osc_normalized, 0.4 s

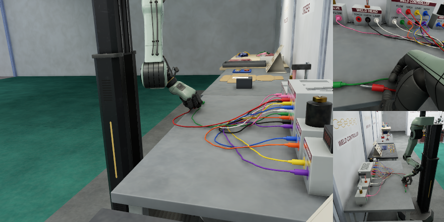R 215 166 11, 22 40 -89, 84 -54 -4, 11, tips 22 35 129, 23 78 130, 8 53 89, -13 48 80. Base. Camera 410 -1217 364, -23 94 -25, 97 23 -5

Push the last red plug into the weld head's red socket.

[0.002, 0.013, -0.077, -0.004, 0.000, -0.014, 0.80, 0.000, 0.000, 0.000, 0.000, 0.000, 0.000, 0.000, 0.000, 0.000, 0.000, 0.000, 0.000, 0.000, 0.000, 0.000]
